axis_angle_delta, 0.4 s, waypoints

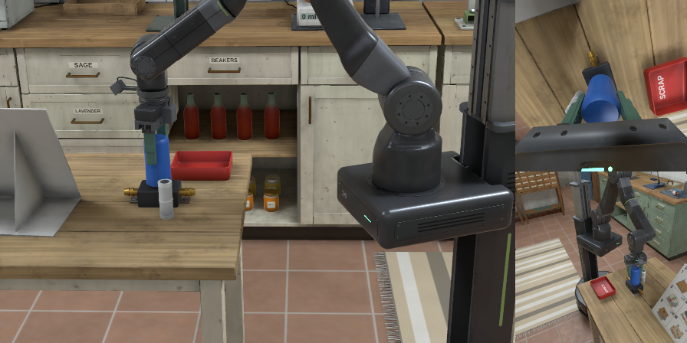R 562 -213 116, 0 0 -100, -55 -83 0, 54. Camera 853 1530 798, -26 -88 -38, -96 29 -2

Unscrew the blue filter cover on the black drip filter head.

position: -0.1 -0.2 0.2; rotation: -0.03 0.02 1.00 2.9; gripper: 6.8
